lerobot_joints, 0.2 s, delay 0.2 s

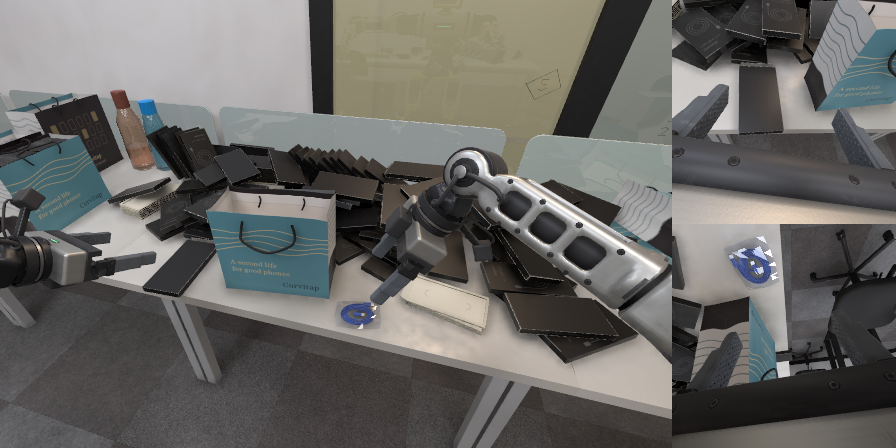R joints 70 10 -65 68 -95 80 -48, 511 55 163, -7 50 -87, -99 -15 -1, 95. L joints 92 102 -115 101 -42 10 -58, 451 500 163, 86 -16 -49, -19 -98 -2, 110. Torso joints 386. Camera 125 23 526, 79 22 -58, 26 -96 0
{"right_j1.pos": 69.9, "right_j2.pos": 10.1, "right_j3.pos": -64.7, "right_j4.pos": 68.0, "right_j5.pos": -95.0, "right_j6.pos": 80.5, "right_j7.pos": -47.5, "right_grip.pos": 86, "left_j1.pos": 91.5, "left_j2.pos": 101.6, "left_j3.pos": -115.3, "left_j4.pos": 101.4, "left_j5.pos": -42.3, "left_j6.pos": 10.4, "left_j7.pos": -58.2, "left_grip.pos": 100, "t1.pos": 386.3}

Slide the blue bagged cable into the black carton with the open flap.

{"right_j1.pos": 70.2, "right_j2.pos": -0.1, "right_j3.pos": -67.0, "right_j4.pos": 45.4, "right_j5.pos": -95.4, "right_j6.pos": 77.6, "right_j7.pos": -63.4, "right_grip.pos": 86, "left_j1.pos": 83.4, "left_j2.pos": 86.3, "left_j3.pos": -118.0, "left_j4.pos": 92.6, "left_j5.pos": -32.5, "left_j6.pos": -8.8, "left_j7.pos": -55.4, "left_grip.pos": 100, "t1.pos": 386.3}
